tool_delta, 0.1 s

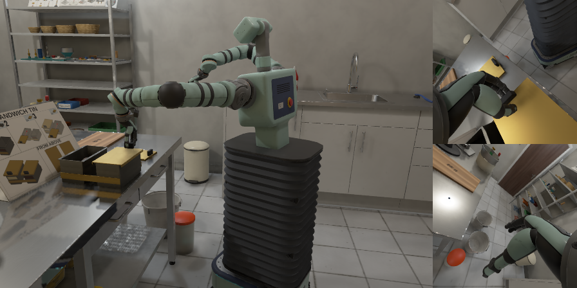R -122 297 1906, 0 100 0, -83 0 56, 81, tips 13 -10 103, 18 89 104, 3 90 105. L -352 428 1355, -8 94 -33, -21 -34 -92, 25, tips 13 -21 104, 18 -59 105, 4 -59 105. Base. Camera 538, 0 29 96, 100 -2 0

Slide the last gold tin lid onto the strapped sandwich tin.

R500500500 L500501494500500500499t500500500i500500500m500501500 B500500500
